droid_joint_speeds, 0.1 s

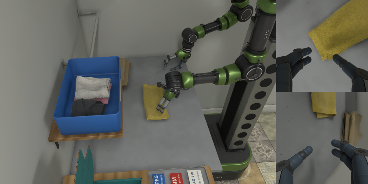R joints -18 -31 113 1 -76 16, 355 -153 89, 71 6 -71, 71 0 71, 42, tips 0 -30 146, 12 29 147, -12 29 147. L joints 5 -9 99 31 -100 46, 433 191 86, 31 0 -95, -57 -80 -19, 47, tips 0 33 146, 12 -31 147, -12 -31 147. Torso joints 722. Base. Camera 574 1041 1001, -1 -73 -68, -100 4 -3

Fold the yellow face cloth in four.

[0.22, -0.10, 0.02, -0.01, 0.12, -0.21, 0.67, 0.000, 0.000, 0.000, 0.000, 0.000, 0.000, 0.000, 0.000, 0.000, 0.04, 0.08, -0.12, 0.14, 0.11, 0.40, 0.62, 0.000, 0.000, 0.000, 0.000, 0.000, 0.000, 0.000, 0.000, 0.000, 0.000, 0.000, 0.000, 0.00]
